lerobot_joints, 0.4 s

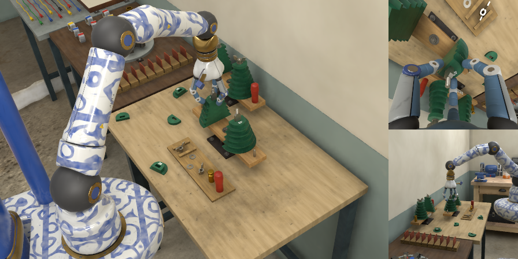R joints -52 39 -14 80 9 62 -84, 454 370 145, 1 0 -100, -51 86 -1, 42, tips 0 -30 147, 24 14 147, -25 15 146. Torso joints 534. Base. Camera 242 -750 1040, 10 74 -67, 97 -21 -10
{"j1.pos": -52.3, "j2.pos": 38.6, "j3.pos": -13.8, "j4.pos": 80.4, "j5.pos": 9.2, "j6.pos": 61.6, "j7.pos": -83.7, "grip.pos": 30, "thumb_x.pos": 0.0, "thumb_y.pos": -29.6, "thumb_z.pos": 146.6, "index_x.pos": 24.3, "index_y.pos": 14.4, "index_z.pos": 146.6, "middle_x.pos": -25.4, "middle_y.pos": 15.0, "middle_z.pos": 146.4, "t1.pos": 534.4, "forward.pos": 0.0, "left.pos": 0.0, "turn_left.pos": 0.0}

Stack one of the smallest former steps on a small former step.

{"j1.pos": -52.3, "j2.pos": 38.0, "j3.pos": -13.8, "j4.pos": 79.9, "j5.pos": 9.0, "j6.pos": 62.7, "j7.pos": -83.6, "grip.pos": 32, "thumb_x.pos": 0.0, "thumb_y.pos": -30.6, "thumb_z.pos": 146.5, "index_x.pos": 26.7, "index_y.pos": 15.6, "index_z.pos": 146.6, "middle_x.pos": -26.9, "middle_y.pos": 15.9, "middle_z.pos": 146.4, "t1.pos": 534.4, "forward.pos": 0.1, "left.pos": 0.0, "turn_left.pos": 0.0}
